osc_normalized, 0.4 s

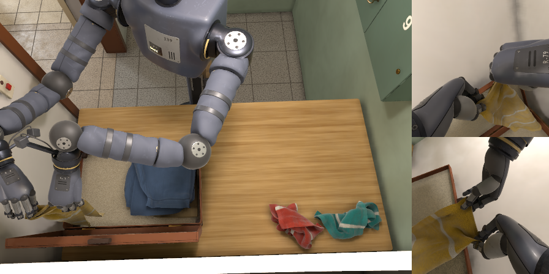R 730 -56 542, 54 22 -81, 18 91 36, 0, tips 17 39 124, 21 54 127, 5 53 127, -12 47 122, -28 49 109. L 663 9 542, 15 -15 -98, -91 -40 -8, 0, tips 15 -42 124, 22 -56 127, 3 -49 126, -12 -47 121, -28 -49 109. Base. Camera 607 429 1402, -30 -18 -94, -47 88 -2

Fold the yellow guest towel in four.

[0.012, 0.007, 0.001, 0.000, 0.000, 0.000, 1.00, 0.000, 0.000, 0.000, 0.000, 0.000, 0.000, 0.000, 0.000, 0.000, 0.000, 0.000, 0.000, 0.000, 0.000, 0.000, 0.009, 0.007, 0.002, 0.001, 0.002, 0.007, 1.00, 0.000, 0.000, 0.000, 0.000, 0.000, 0.000, 0.000, 0.000, 0.000, 0.000, 0.000, 0.000, 0.000, 0.000, 0.000, 0.000, 0.000, 0.000]
